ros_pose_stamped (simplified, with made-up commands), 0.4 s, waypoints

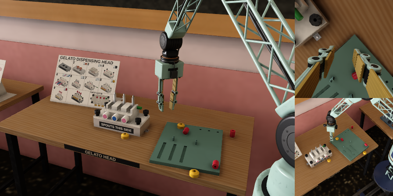R 587 -586 140, 1 0 -100, -71 -70 -1, 47. Base. Camera 206 712 765, 32 -86 -40, -93 -36 2
pose: {position: {x: 0.5871, y: -0.5862, z: 0.1397}, orientation: {x: -0.923, y: 0.385, z: -0.005, w: 0.002}}
gripper: {position: 0.0469}
base: {forward: 0.0000, left: 0.0000, turn_left: 0.000}

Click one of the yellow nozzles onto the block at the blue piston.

pose: {position: {x: 0.5152, y: -0.6010, z: 0.1181}, orientation: {x: -0.825, y: 0.565, z: 0.003, w: 0.000}}
gripper: {position: 0.0523}
base: {forward: 0.0001, left: -0.0001, turn_left: 0.000}
